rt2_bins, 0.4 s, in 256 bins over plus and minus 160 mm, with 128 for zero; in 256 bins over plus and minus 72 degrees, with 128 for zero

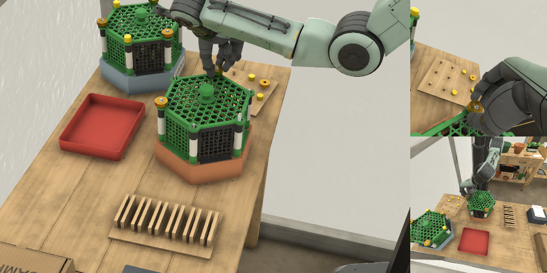R 282 -527 186, -1 -1 -100, -97 -26 1, 20, tips 20 37 148, 31 77 149, 8 75 149, -14 52 68. Camera 1018 432 1038, -44 -60 -67, -82 57 3

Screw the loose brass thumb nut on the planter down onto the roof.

0 128 128 128 128 129 105 243 128 128 128 128 128 128 128 128 128 128 128 128
